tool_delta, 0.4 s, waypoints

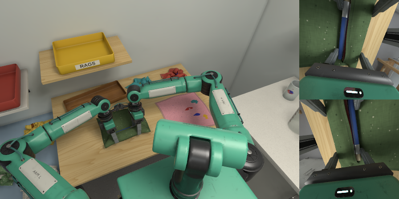R -65 891 593, 3 94 -33, -39 31 87, 71. L -178 890 543, 22 94 -25, 38 -32 -87, 69. Base. Camera 921, 0 74 67, 100 -1 0

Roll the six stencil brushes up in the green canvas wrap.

R500499508476500500475 L500501508524500503477 B500500500
